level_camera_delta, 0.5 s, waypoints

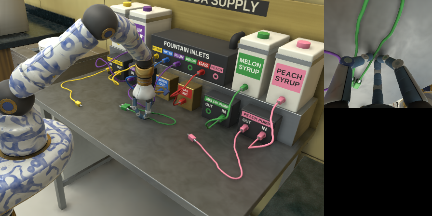R -50 633 1053, 0 100 -2, -54 -2 -84, 8, tips 0 -22 146, 6 3 147, -6 2 147. Base. Camera 648, 2 49 87, 100 -4 0

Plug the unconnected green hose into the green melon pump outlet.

R500507500500500500492t500509500i494498500m501500500 B500500500
